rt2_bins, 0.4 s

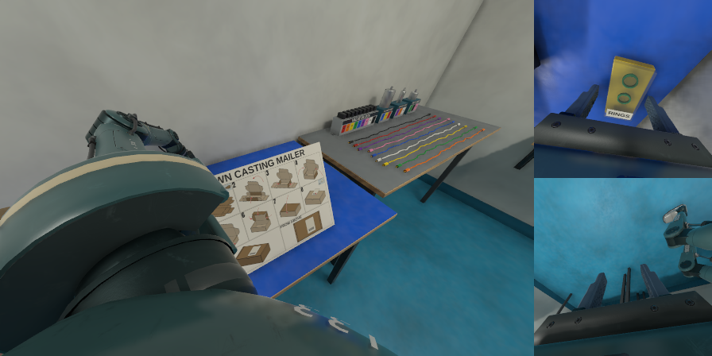R 315 -366 143, 19 10 -98, -90 41 -13, 60. L 218 777 22, 26 0 -97, 1 100 0, 82. Base. Head 52 40. Camera 82 67 545, 47 60 -64, 78 -62 0

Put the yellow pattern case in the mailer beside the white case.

0 128 128 128 128 128 128 116 128 128 128 128 128 128 133 128 128 128 128 128
